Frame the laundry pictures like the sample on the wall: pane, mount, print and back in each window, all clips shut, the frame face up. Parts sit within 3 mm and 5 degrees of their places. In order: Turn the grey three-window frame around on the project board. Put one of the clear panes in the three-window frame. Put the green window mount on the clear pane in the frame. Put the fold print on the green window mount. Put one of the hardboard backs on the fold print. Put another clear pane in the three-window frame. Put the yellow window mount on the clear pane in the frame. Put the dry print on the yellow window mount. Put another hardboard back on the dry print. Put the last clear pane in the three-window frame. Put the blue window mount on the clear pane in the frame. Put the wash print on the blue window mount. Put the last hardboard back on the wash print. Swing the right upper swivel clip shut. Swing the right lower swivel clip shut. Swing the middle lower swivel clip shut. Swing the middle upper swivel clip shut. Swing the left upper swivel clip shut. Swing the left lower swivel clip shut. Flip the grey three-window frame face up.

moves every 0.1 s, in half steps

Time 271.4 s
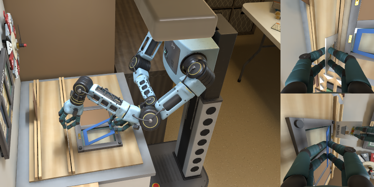C541 R483790519415549480453413488000t519493630i519507630m481507630r481493630e515761605 L434771502464593491590538523000t519508630i519494631m481493631r481508631e524745491

R492502501499498489500
R487502500499498489500
R486506498499498489500
R487504500499500492500
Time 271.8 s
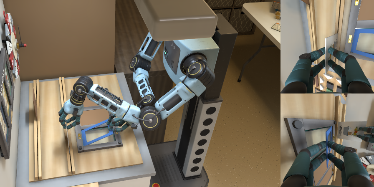C541 R481790519418554479447416488000t519493630i519507630m481507630r481493630e515762606 L434771502464593491590538523000t519508630i519494631m481493631r481508631e524745491

hold
hold
R499500502
hold
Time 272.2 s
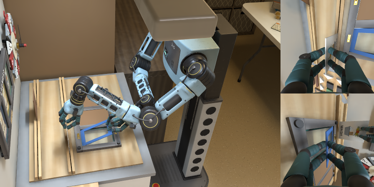C541 R480791519419556480446417488000t519493630i519507630m481507630r481493630e515762606 L434771502464593491590538523000t519508630i519494631m481493631r481508631e524745491

Rt500509497i500489495m500493497
R502500501501500498500t500504499i500494498m500496499r500505498
R502500501503500497500t500500499i500501500m500501500r500499500
R502500501505500494500t500498499i500502500m500502500r500497500
